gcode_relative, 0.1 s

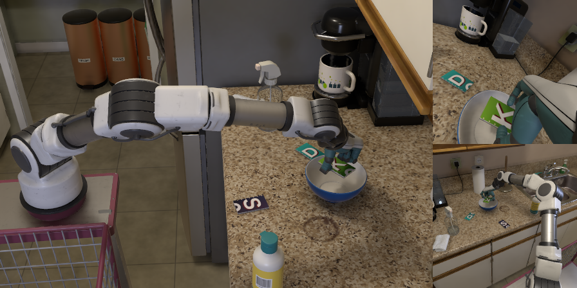R 163 -824 89, 5 4 -100, 57 -82 0, 26, tips 16 19 107, 16 75 108, 6 45 63, -10 42 56. Camera -834 -478 951, 79 -4 -61, -7 -100 -3

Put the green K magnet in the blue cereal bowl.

G91 G1 X0.0 Y-0.2 Z-15.3 A0.2 B-0.2 C0.0 S10.3
